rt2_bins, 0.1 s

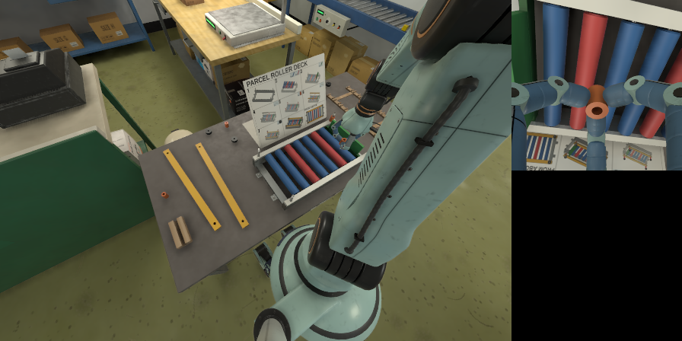R 217 -317 137, 1 1 -100, 33 94 1, 13, tips 0 -15 131, 13 7 132, -12 6 132. Base. Head -31 60. Camera 30 176 645, 43 -26 -87, -51 -86 0

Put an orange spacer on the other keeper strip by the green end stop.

0 118 111 128 128 128 126 255 128 128 128 128 128 128 128 128 128 128 128 128 128 128
